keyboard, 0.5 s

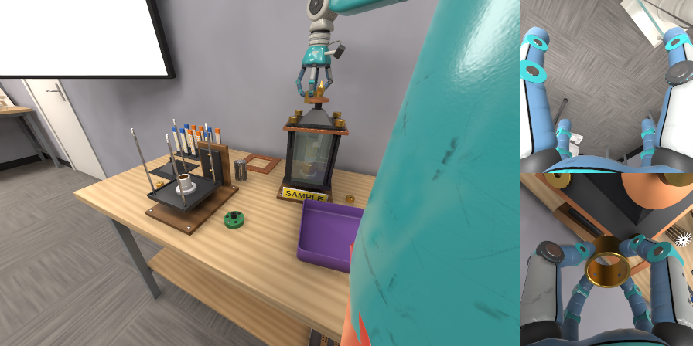R 172 45 625, 0 100 0, -93 0 37, 36, tips 0 -24 122, 26 0 122, 0 26 122, -24 0 122. L -352 -28 -247, -1 100 0, 58 1 81, 126, tips 0 73 123, 73 0 123, 0 -73 123, -73 0 123. Base. Head -54 29. Camera 1123, 0 48 88, 100 0 0

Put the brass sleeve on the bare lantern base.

R> a113 f4 s17 q7 x15
